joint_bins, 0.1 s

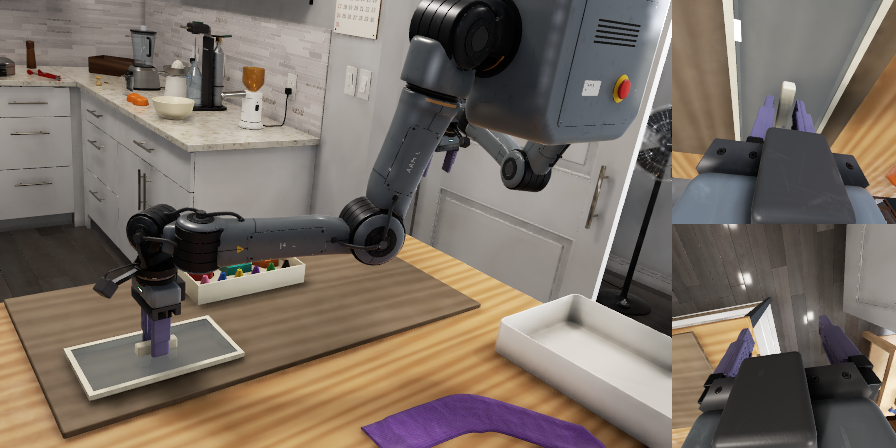R joints 22 3 20 89 -22 -99 1, 567 -378 184, 20 -5 -98, 0 -100 5, 94. L joints 5 7 69 84 -37 -93 -123, 248 626 41, 0 -1 -100, -100 1 0, 29. Torso joints 621. Base. Camera -602 975 608, 72 -61 -34, -61 -78 11

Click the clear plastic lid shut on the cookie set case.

128 128 128 128 128 128 128 255 128 128 128 128 128 128 128 0 128 128 128 128
